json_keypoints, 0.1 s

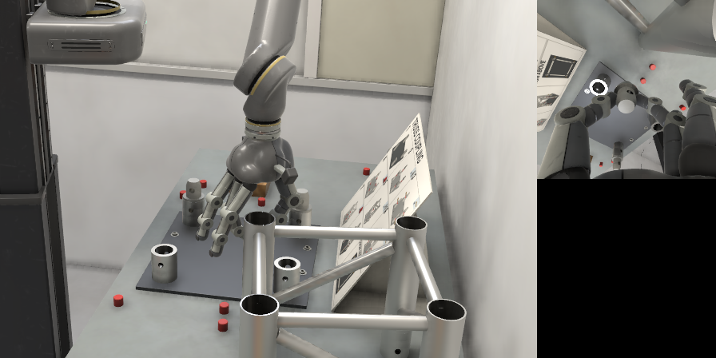R 372 -314 172, 0 0 -100, -93 -36 0, 26, tips 0 -26 175, 30 95 176, 0 23 177, -30 95 176. Base. Camera 237 -1446 775, 12 91 -41, 99 -11 4
{"arm": {"points": [371.7, -313.9, 291.6, 393.4, -305.2, 171.6, 350.0, -321.8, 171.6], "thumb": [0.0, -26.4, 174.8], "index": [30.3, 95.0, 176.0], "middle": [0.0, 23.4, 176.7], "ring": [-30.3, 95.0, 176.0]}, "base": [0.0, 0.0, 0.000]}

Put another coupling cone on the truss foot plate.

{"arm": {"points": [406.9, -286.5, 294.5, 422.5, -282.8, 174.5, 391.3, -289.3, 174.5], "thumb": [0.0, 1.1, 163.0], "index": [30.3, 94.6, 176.2], "middle": [0.0, -16.7, 156.7], "ring": [-30.3, 94.6, 176.2]}, "base": [0.1, 0.0, 0.000]}
